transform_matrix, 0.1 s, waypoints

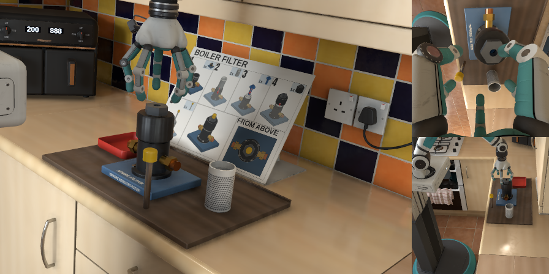R 551 175 236, 0 -1 -100, 65 -76 1, 98, tips 0 -57 147, 55 -18 146, 34 46 147, -34 46 147, -55 -18 147. Base. Camera -62 -680 477, 63 71 -30, 76 -64 11
matrix: 0.763 0.647 0.002 0.551 0.647 -0.763 -0.007 0.175 -0.003 0.007 -1.000 0.236; gripper: 0.098; thumb: 0.000 -0.057 0.147; index: 0.055 -0.018 0.146; middle: 0.034 0.046 0.147; ring: -0.034 0.046 0.147; little: -0.055 -0.018 0.147
base: 0.000 0.000 0.000

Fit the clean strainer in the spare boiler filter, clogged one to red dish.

matrix: 0.843 0.537 -0.001 0.567 0.537 -0.843 0.001 0.197 -0.001 -0.001 -1.000 0.236; gripper: 0.099; thumb: 0.000 -0.058 0.147; index: 0.054 -0.018 0.146; middle: 0.033 0.046 0.147
